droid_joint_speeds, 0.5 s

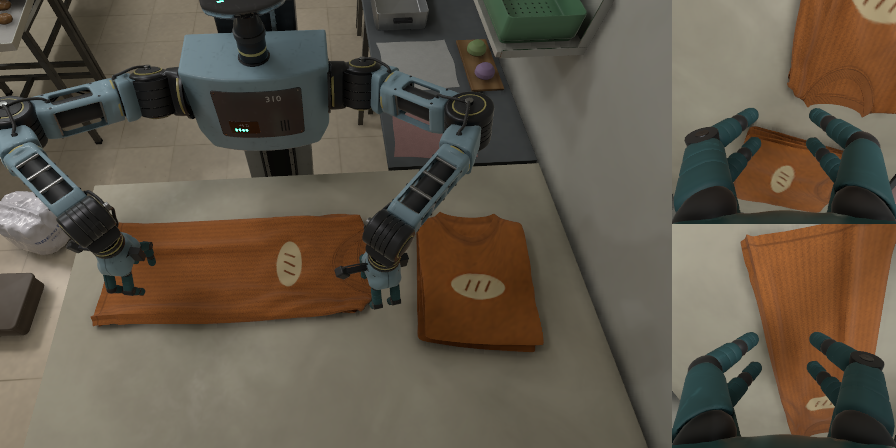R joints 115 62 -108 109 -78 90 55, 448 -271 170, 0 0 -100, -98 17 0, 52, tips 19 -34 131, 19 34 131, -19 34 131, -19 -34 131. L joints 110 49 -106 94 -77 88 -127, 505 238 171, 0 0 -100, -99 -17 0, 52, tips 19 34 131, 19 -34 131, -19 -34 131, -19 34 131. Torso joints 643. Base. Camera 855 129 1023, -51 3 -86, 6 100 0

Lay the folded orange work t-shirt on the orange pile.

[-0.03, 0.01, 0.01, 0.15, -0.02, -0.03, -0.14, 0.53, 0.000, 0.000, 0.000, 0.000, 0.000, 0.000, 0.000, 0.000, 0.000, 0.000, 0.000, 0.000, -0.03, -0.11, 0.00, 0.02, 0.01, -0.05, 0.34, 0.53, 0.000, 0.000, 0.000, 0.000, 0.000, 0.000, 0.000, 0.000, 0.000, 0.000, 0.000, 0.000, 0.000, 0.000, 0.000, 0.000]
